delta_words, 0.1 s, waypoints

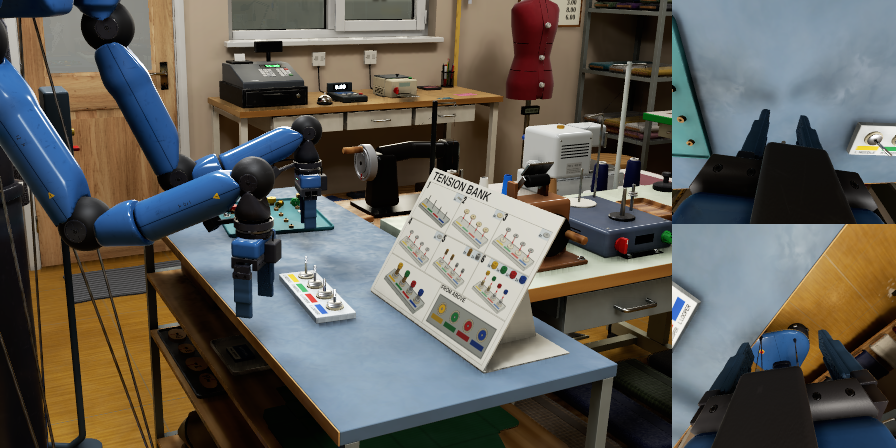R -139 550 1342, 0 100 0, -28 0 -96, 94. L -62 568 1901, 2 100 -1, 21 -1 -98, 40. Base. Camera 652, 0 29 96, 100 -1 0

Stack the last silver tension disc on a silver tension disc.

R right 0 tipaway 0 L left 5 down 3 away 63 cw 1 tipright 1 B500500500
